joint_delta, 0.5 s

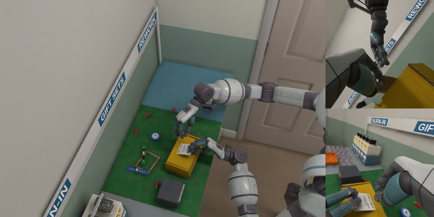R joints 79 25 -44 95 75 -63 -1, 768 75 186, -8 40 -91, 59 75 28, 4, tips 21 46 153, 30 70 155, 6 71 154. L joints 48 28 -56 115 -75 -78 67, 706 106 122, 84 46 -28, -37 10 -92, 0, tips 22 -50 153, 30 -67 154, 6 -65 155. Torso joints 432. Camera 378 973 1686, 30 -53 -79, -90 -43 -5

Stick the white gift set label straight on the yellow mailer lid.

R459481465504424584478501t501499500m500500501 L502500500498497504497500t500501500i500498500m500498500
